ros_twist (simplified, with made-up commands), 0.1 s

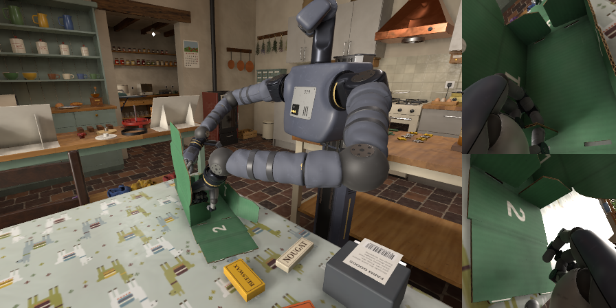R 519 -271 12, 33 0 -95, 52 83 18, 33, tips 15 14 109, 15 80 110, 6 44 74, -10 40 66, -22 39 60. L 528 88 38, -1 -1 -100, -33 94 -1, 0, tips 15 -35 107, 20 -49 107, 7 -45 60, -10 -43 54, -22 -41 51. Base. Camera 699 728 433, -35 -88 -30, -93 38 -1

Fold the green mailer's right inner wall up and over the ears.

right_twist: {linear: {x: 0.001, y: 0.021, z: -0.013}, angular: {x: 0.01, y: 0.02, z: -0.04}}
right_gripper: {position: 0.033}
right_thumb: {thumb_x: 0.000, thumb_y: 0.000, thumb_z: 0.000}
right_index: {index_x: 0.000, index_y: 0.000, index_z: 0.000}
right_middle: {middle_x: 0.000, middle_y: 0.000, middle_z: 0.000}
right_ring: {ring_x: 0.000, ring_y: 0.000, ring_z: 0.000}
right_little: {little_x: 0.000, little_y: 0.000, little_z: 0.000}
left_twist: {linear: {x: 0.000, y: 0.000, z: 0.000}, angular: {x: 0.00, y: 0.00, z: 0.00}}
left_gripper: {position: 0.000}
left_thumb: {thumb_x: 0.000, thumb_y: 0.000, thumb_z: 0.000}
left_index: {index_x: 0.000, index_y: 0.000, index_z: 0.000}
left_middle: {middle_x: 0.000, middle_y: 0.000, middle_z: 0.000}
left_ring: {ring_x: 0.000, ring_y: 0.000, ring_z: 0.000}
left_little: {little_x: 0.000, little_y: 0.000, little_z: 0.000}
cmd_vel: {linear: {x: 0.000, y: 0.000}, angular: {z: 0.00}}
